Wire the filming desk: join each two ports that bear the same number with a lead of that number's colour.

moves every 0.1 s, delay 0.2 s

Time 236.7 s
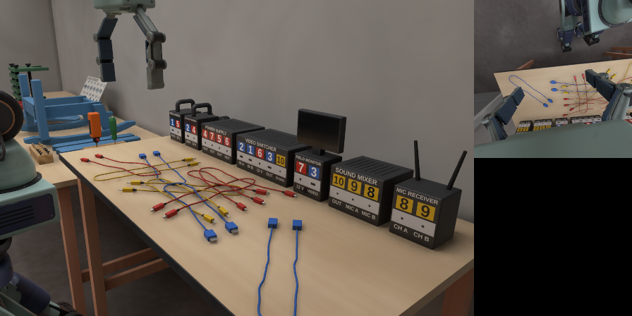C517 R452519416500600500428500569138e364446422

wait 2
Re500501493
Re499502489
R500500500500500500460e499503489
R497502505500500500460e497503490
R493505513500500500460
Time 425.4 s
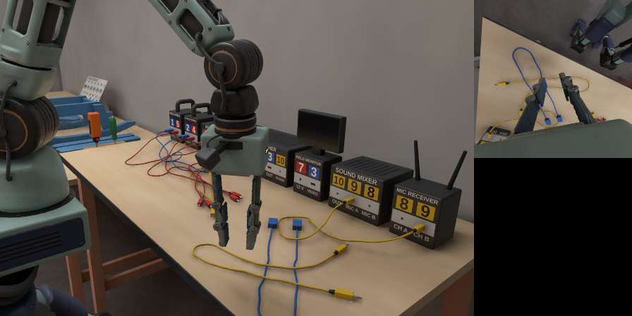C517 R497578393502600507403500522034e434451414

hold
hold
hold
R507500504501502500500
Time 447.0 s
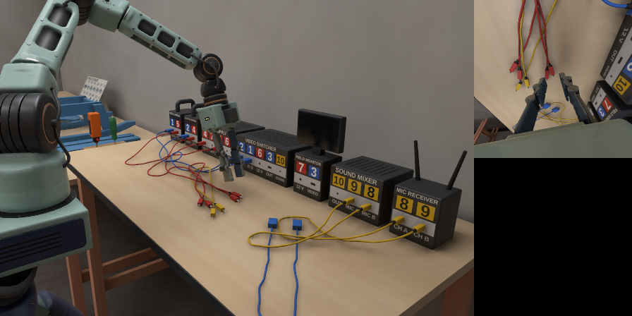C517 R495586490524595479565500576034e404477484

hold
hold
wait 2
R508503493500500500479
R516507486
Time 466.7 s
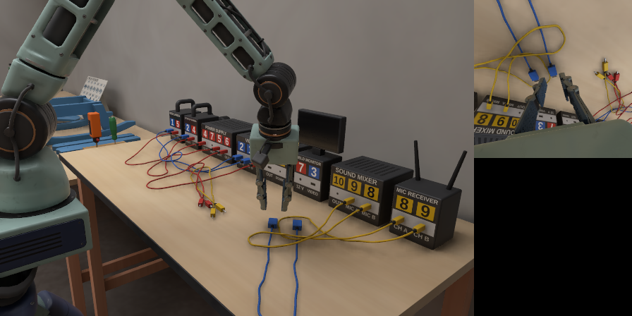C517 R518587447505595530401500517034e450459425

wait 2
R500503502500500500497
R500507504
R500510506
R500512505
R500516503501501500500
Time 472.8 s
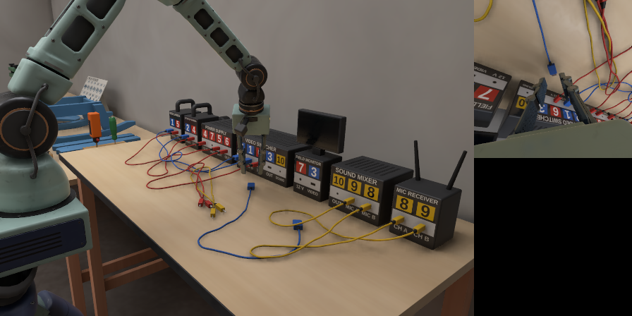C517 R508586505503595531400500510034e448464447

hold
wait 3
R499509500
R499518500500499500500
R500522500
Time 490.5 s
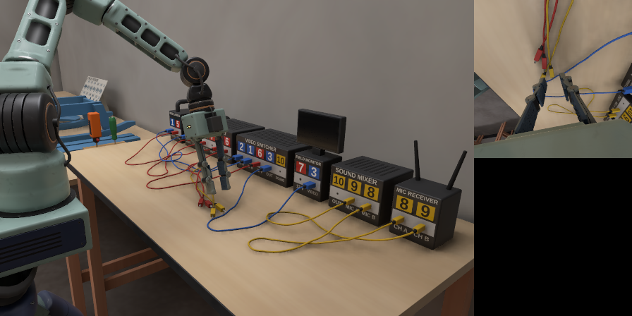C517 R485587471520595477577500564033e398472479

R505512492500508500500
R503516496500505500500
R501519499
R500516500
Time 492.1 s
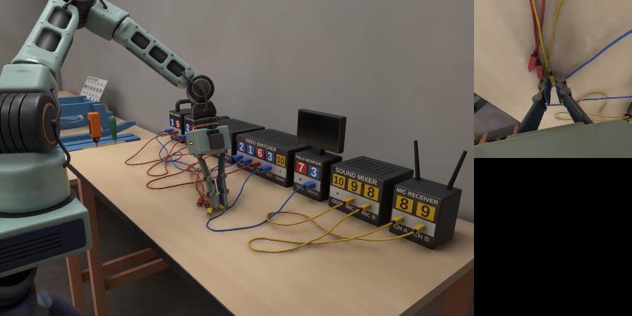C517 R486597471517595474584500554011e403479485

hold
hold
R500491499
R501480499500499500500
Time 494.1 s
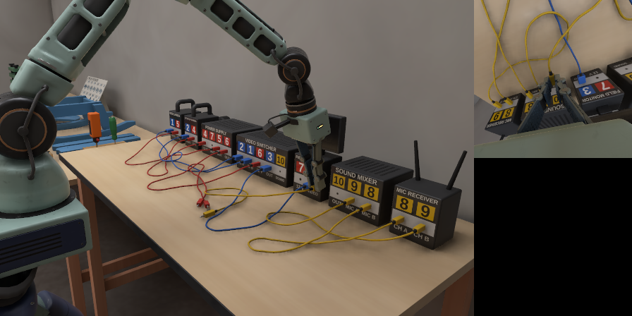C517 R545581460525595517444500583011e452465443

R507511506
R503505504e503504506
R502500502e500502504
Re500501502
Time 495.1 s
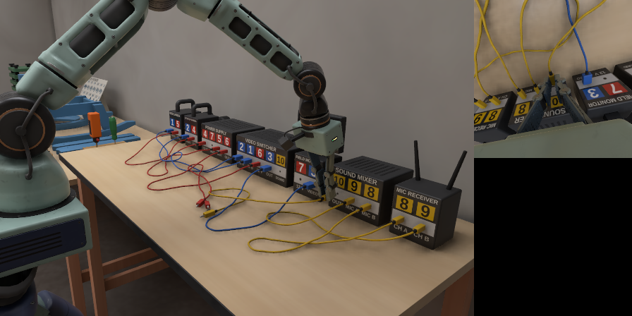C517 R551587463524595518440500580011e461473444

R505501505499500501500
R506501504
R509500507
R513499510
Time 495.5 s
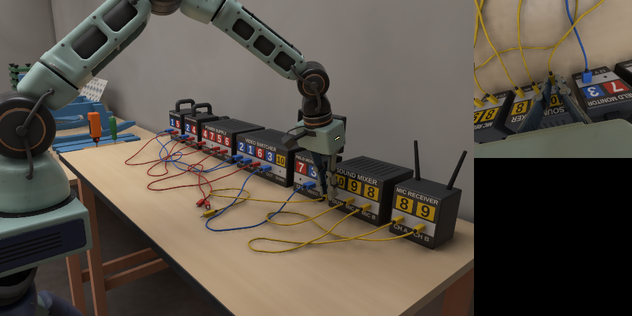C517 R553588465523596517440500580011e462475446

R514501512
R514501512
hold
hold
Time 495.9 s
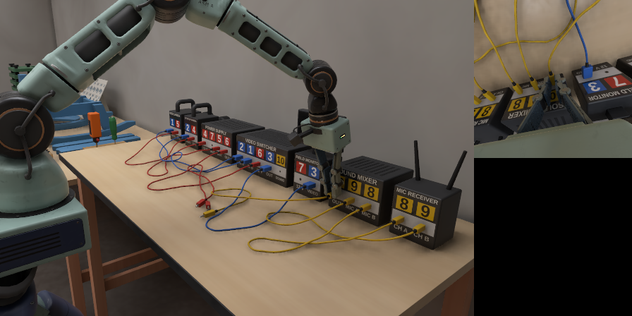C517 R556587467521596516440500580011e464478448

R504501504
R499501500
R497501500
R498500500
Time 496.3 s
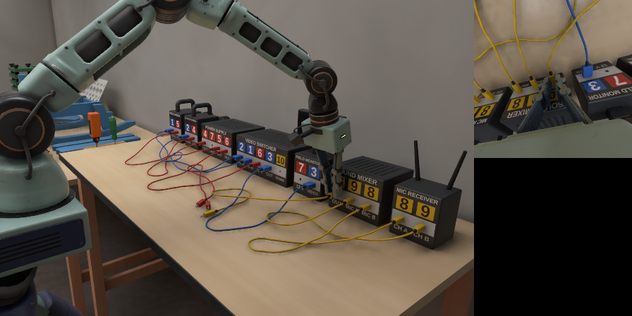C517 R556587467523596516440501580011e464479448

hold
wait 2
R498500500500500501523
hold
hold
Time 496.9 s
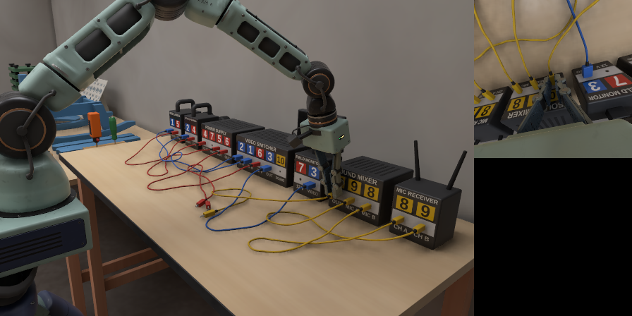C517 R556588467524596517440501580011e464477447

hold
hold
hold
hold
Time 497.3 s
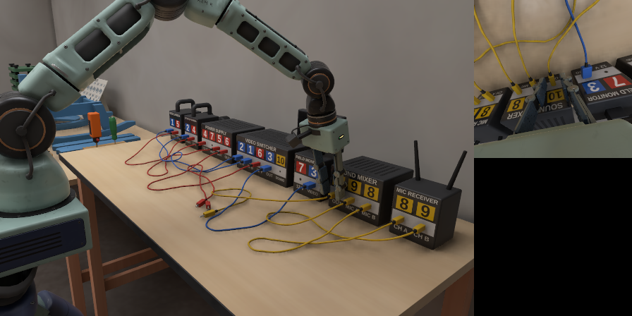C517 R556588467523596517441500580034e463477447

hold
R496493497
R491486493500499500500
R483480490500494500500
R477479489500488500500
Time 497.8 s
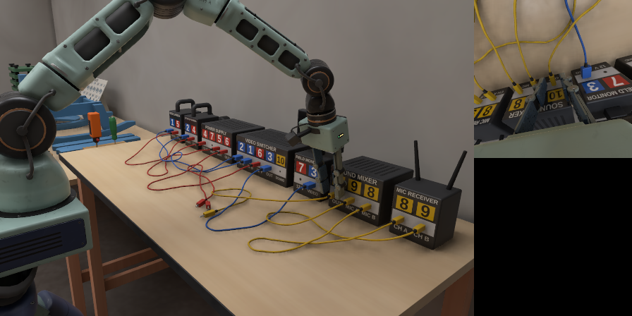C517 R555585466523596517440500580034e463476446

R473485493500477500500
R471494498500465500500
R469500500500458501500
R468500500500456501500e501496483
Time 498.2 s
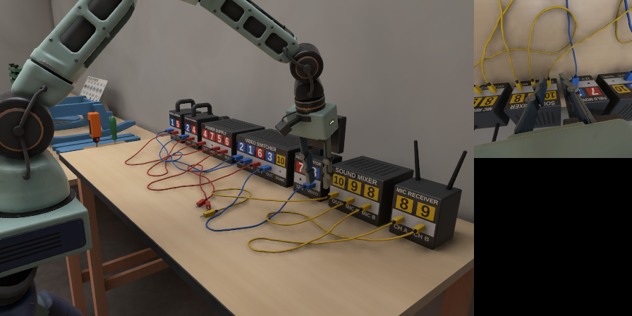C517 R544578463519596522421501561034e456467439

R467499500500455501500
R467500501500455501500
R467500500500455501500
R466500500500454501500
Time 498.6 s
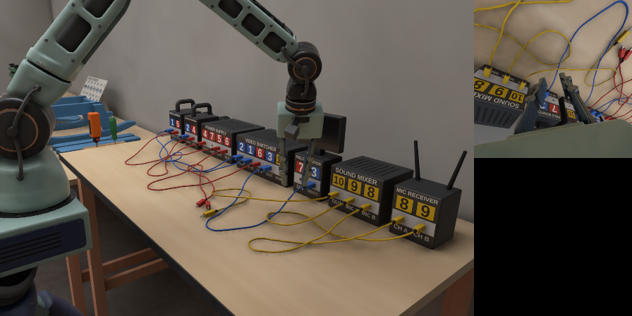C517 R530578463500596529400500499034e456464431

R467500500500455501500
R467501500500455501500
R468500499500455501500
R467500499500454501500
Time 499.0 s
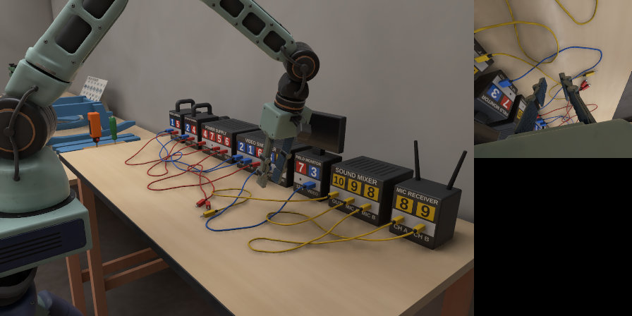C517 R517578463483596524418500442034e457464428

R468500500500455501500
R468500500500455501500
R468499500500455501500e488493509
R468499500500456501500
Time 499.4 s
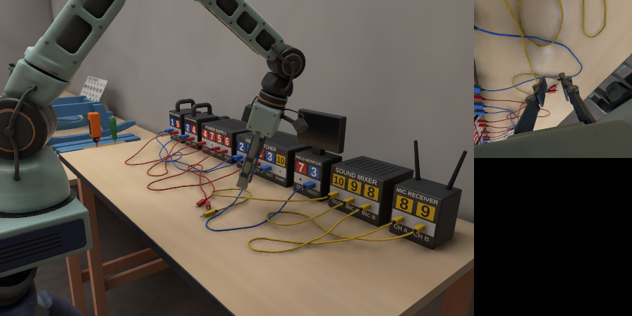C517 R501578463471595505483500402034e455463429

R472500501500461501500
R476501499499466501500e495495492
R480504499499471501500e505500481
R486511499500479500500e511504482
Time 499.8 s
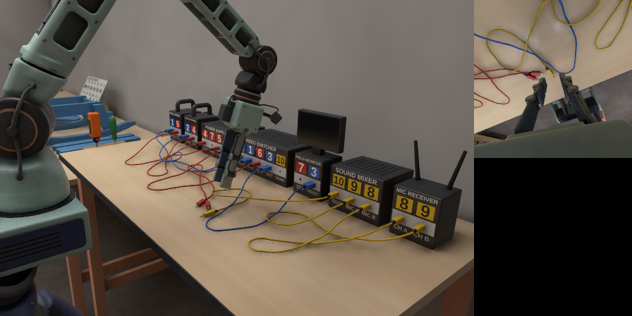C517 R488578463473595486544500410034e449460431

R492518500500487500500e514508488
R496519500e516510493
R499516500500499501500e515510494
R500509500e510507494
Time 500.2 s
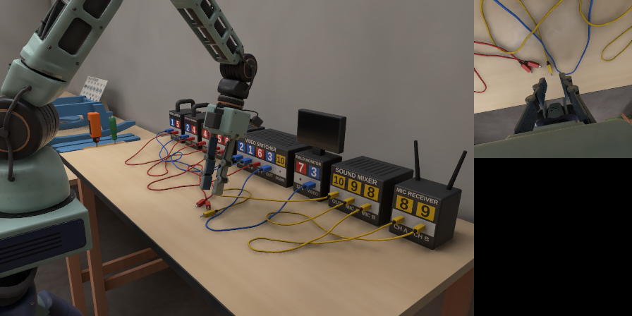C517 R482582463478595479567499426034e453461425

R501504500e506503494
Re504502495
hold
hold
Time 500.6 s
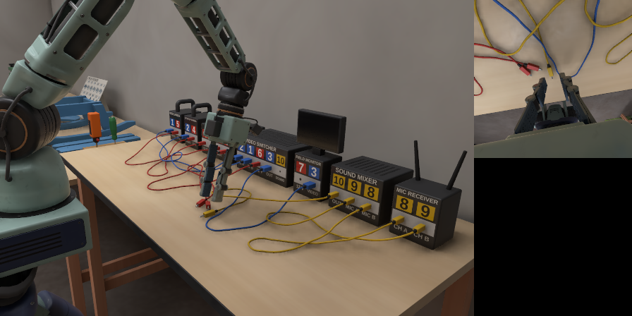C517 R482587463477595479568500427034e458464423

hold
hold
R493503496500501500483e501500492
R487506492500502500500e502500487
R485509490500502500500e500499490
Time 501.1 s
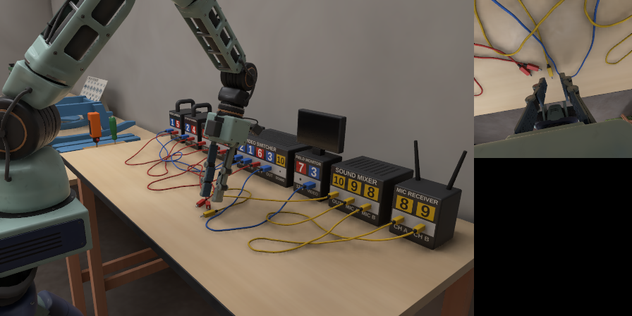C517 R482587463477595479568500427034e458465422

R486512492500502500500
R491517495
R497519497
R500515500
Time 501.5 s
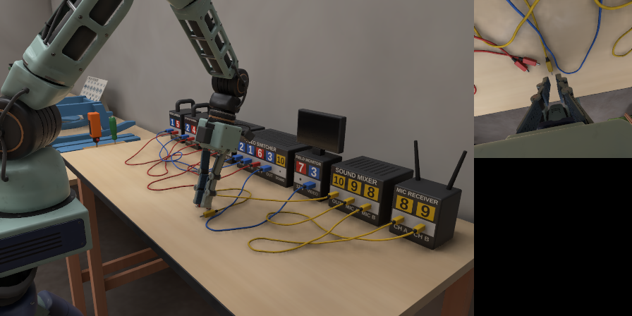C517 R476590459477595479566500425017e459464418

R501509501500500500506
R501504500
hold
R500501499
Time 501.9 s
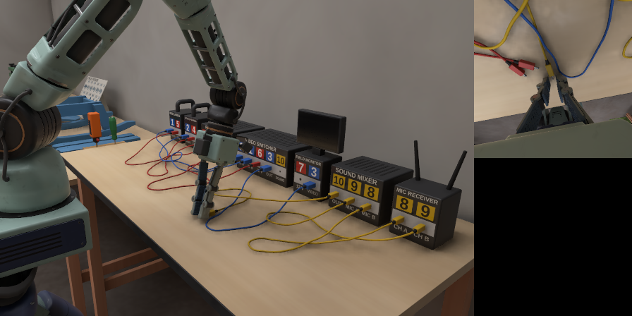C517 R475597459476595479566500424018e462467419

R501501500
R504501503
R507501506
R509501507
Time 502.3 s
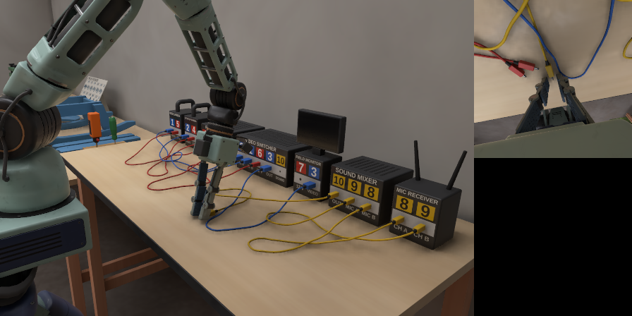C517 R475597459477595479566500424022e462467419

R510501508
R509501508
R509501508501500500477
R506501506
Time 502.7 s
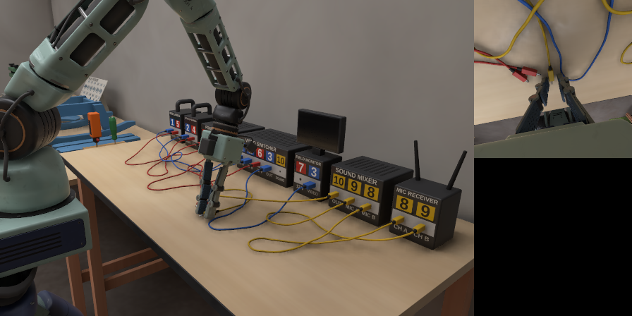C517 R479597461476595479565500424023e464469421

hold
hold
hold
hold
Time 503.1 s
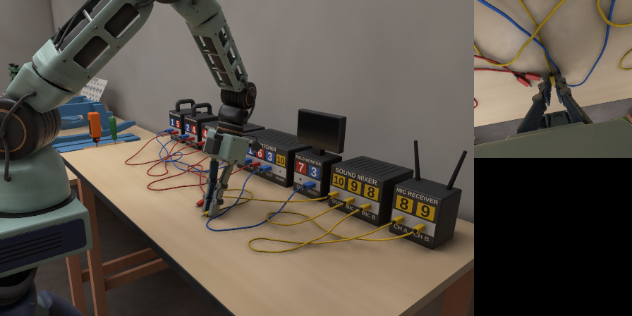C517 R481597463476595480565500424011e466471422

hold
hold
R500491500
R500480500
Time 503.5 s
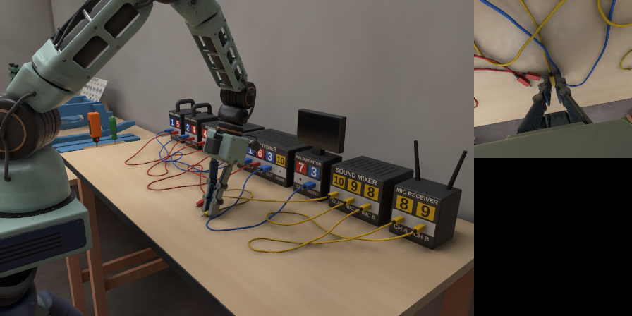C517 R481597463476595480565500424011e466471422

R501468502500505500500
R504462505500512500500
R508467510500523500500
R511478514500534501500
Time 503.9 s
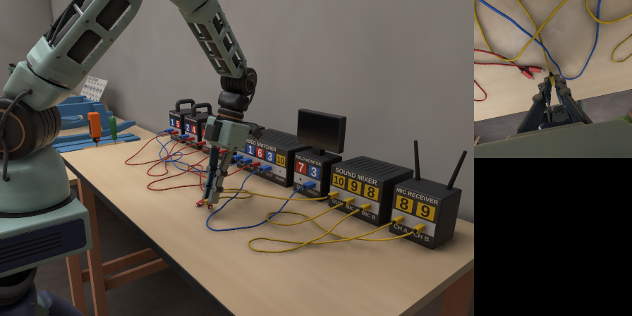C517 R481587464476595481561500421011e461467420

R514489517500541501500
R516497518500543500500
R516500519500544500500
R516501519501544499500
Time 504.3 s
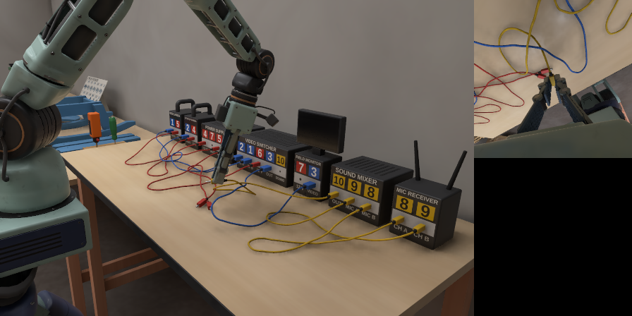C517 R487579470469595496512500401011e459464419

R516501518500545499500
R515500518500545500500
R516500519500544500500
R517500518500545499500
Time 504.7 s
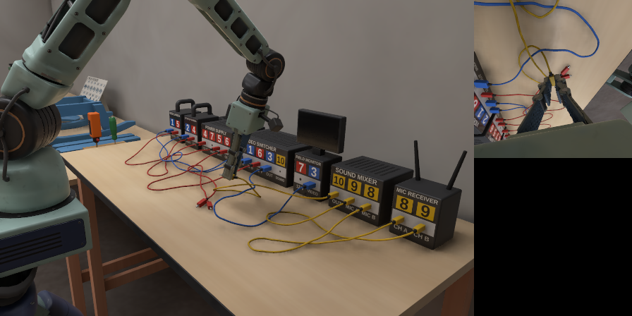C517 R494579479473595516447499415011e458464419

R517500518500545499500
R516500518500544500500
R516500518500545500500
R516500518500545500500
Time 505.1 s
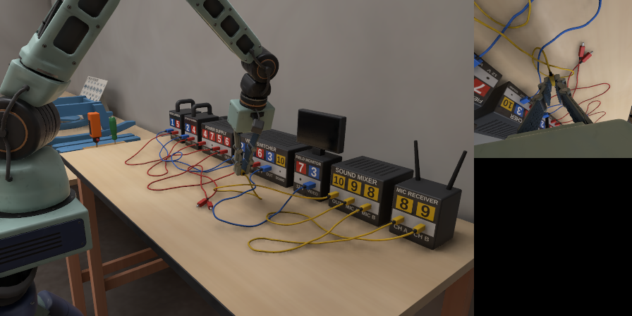C517 R501579486489595529405499467011e454461422

R516499518500545499500
R516500518500545500500
R516500517500543500500
R516501516499540500500
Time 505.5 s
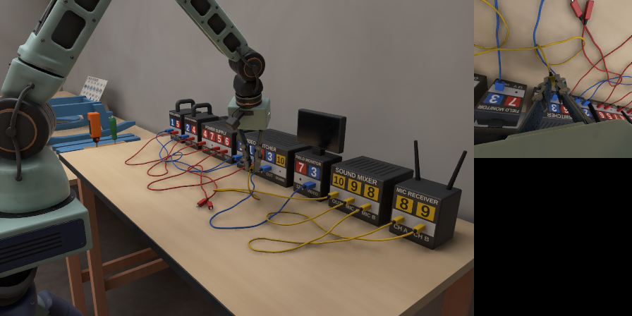C517 R508579494510595530406499534011e447458430

R517509516499531500500
R517518515500520499500
R514521512500510499500
R510517508
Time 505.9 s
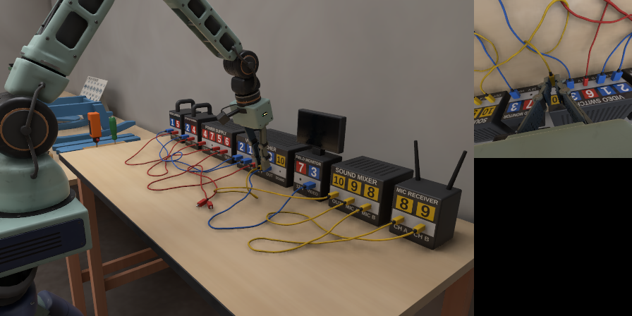C517 R516582501522595520436499576011e443460445

R507509504
R504503503501500500500
hold
hold
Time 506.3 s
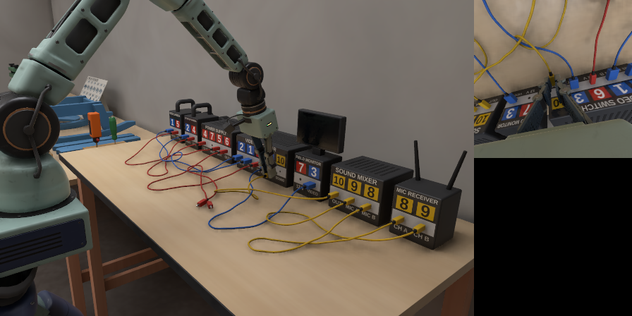C517 R520588504524595519440500580011e447466452

hold
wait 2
R502499502499500501500
R504499504
R506500505
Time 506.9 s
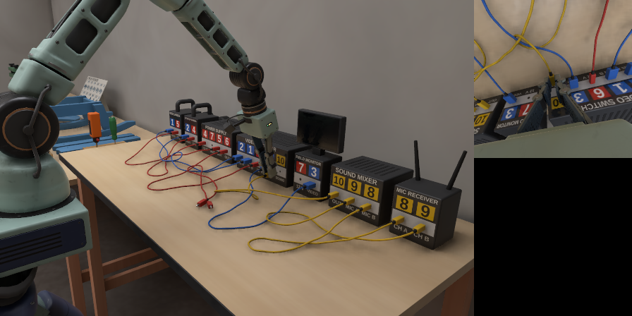C517 R520588505524595519440499580011e447466451

R506500505
R510499508
R513500510
R514500511
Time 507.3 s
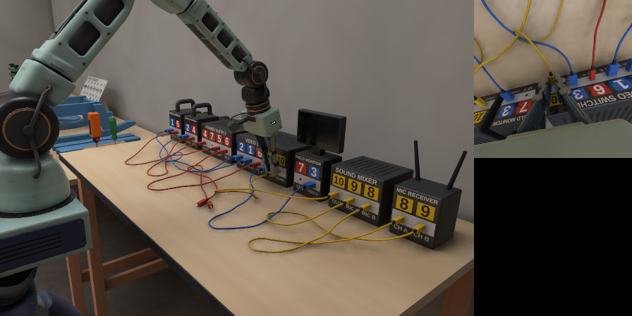C517 R522588507523596518440499580011e449468453

R515500511
R514500511
R512500509
R506500505
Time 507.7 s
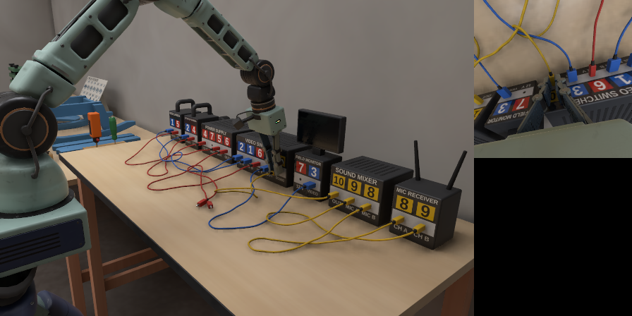C517 R525588509521596517440499580011e451471455

R499500500
R498500499
hold
hold
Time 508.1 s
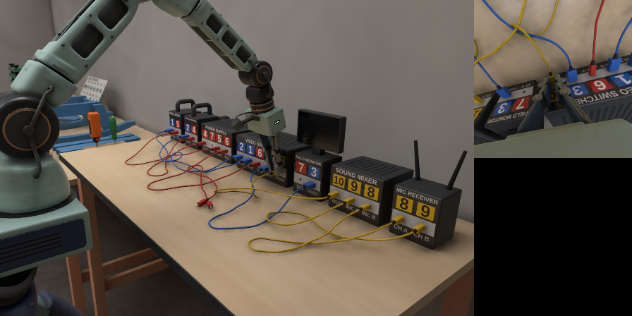C517 R525588509523596518440499580011e450470454

hold
hold
R499499499500500500523
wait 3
R500501500
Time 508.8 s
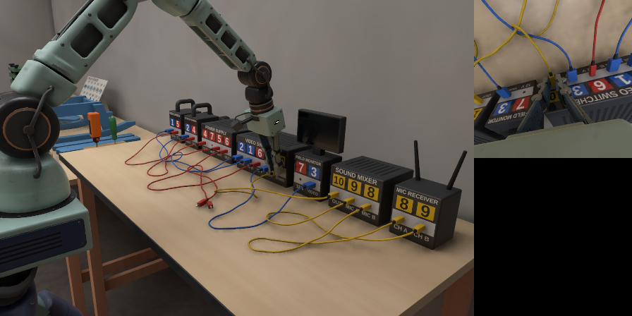C517 R525588509523595518440499580013e450469454

hold
hold
hold
R496493497
R491486493500501500500
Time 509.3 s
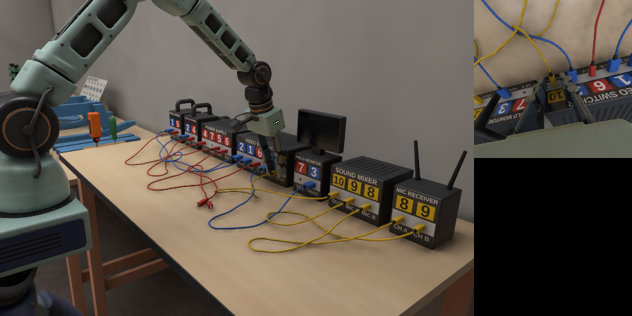C517 R524588508523595518440499580034e450469454

R485479489500505500500
R480479486499511501500
R478485486499523500500
R479494487500534500500
